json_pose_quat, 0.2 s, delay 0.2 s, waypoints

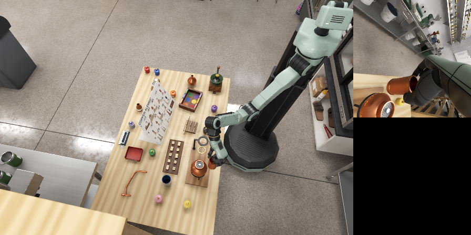R 730 -217 316, 39 -14 -91, 34 94 0, 32, tips 19 20 149, 20 89 150, 8 54 76, -13 52 68. Base. Camera 1226 -155 1634, -43 -27 -86, -49 87 -3
{"arm": {"position": [0.730, -0.217, 0.316], "rotation": [0.210, 0.166, 0.963, -0.036], "gripper": 0.032, "thumb": [0.019, 0.020, 0.149], "index": [0.020, 0.089, 0.150], "middle": [0.008, 0.054, 0.076], "ring": [-0.013, 0.052, 0.068]}, "base": [0.000, 0.000, 0.000]}

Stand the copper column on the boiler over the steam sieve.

{"arm": {"position": [0.755, -0.288, 0.325], "rotation": [0.212, 0.169, 0.962, -0.039], "gripper": 0.017, "thumb": [0.021, 0.037, 0.147], "index": [0.022, 0.073, 0.147], "ring": [-0.013, 0.051, 0.068]}, "base": [-0.001, 0.000, 0.000]}
